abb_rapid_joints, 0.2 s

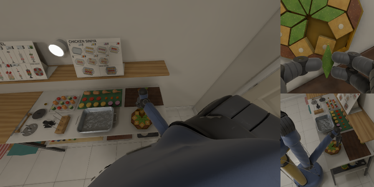R joints -5 10 -4 116 25 -112 -48, 549 -301 69, 0 0 -100, 87 49 0, 16, tips 0 -21 159, 15 17 160, -15 18 160. Torso joints 930. Base. Head -29 52. Camera 120 -42 949, 54 -30 -78, -48 -88 0
MoveAbsJ [-5.4,9.8,-4.3,116.4,25.4,-111.9,-47.7], vmax, fine, tool0;
g_MoveTo 15.5;
Set_thumb [0.0,-20.5,158.6];
Set_index [15.2,17.0,159.8];
Set_middle [-15.2,18.0,159.8];
Set_torso [930.0];
Set_base [0.0,0.0,0.0];
Set_head [-28.7,51.5];

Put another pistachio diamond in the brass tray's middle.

MoveAbsJ [-8.3,9.6,-4.9,119.2,24.3,-111.6,-49.7], vmax, fine, tool0;
g_MoveTo 0.7;
Set_thumb [0.0,-16.1,156.4];
Set_index [15.2,13.6,158.1];
Set_middle [-15.2,13.6,157.9];
Set_head [-28.6,51.6];
